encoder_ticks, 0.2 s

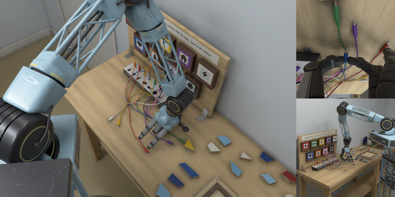R joints 34 71 -31 113 -90 -43 -85, 360 -420 37, 16 18 -97, -64 77 4, 5, tips 0 -15 158, 30 112 166, 0 13 160, -30 112 167. Torso joints 821. Base. Camera -302 -284 1156, 60 -6 -80, -10 -99 0
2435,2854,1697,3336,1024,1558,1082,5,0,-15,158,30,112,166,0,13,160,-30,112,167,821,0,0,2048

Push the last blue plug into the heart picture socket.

2441,2839,1719,3402,1124,1574,1071,0,0,-13,157,30,112,166,0,10,158,-30,112,167,821,0,0,2048
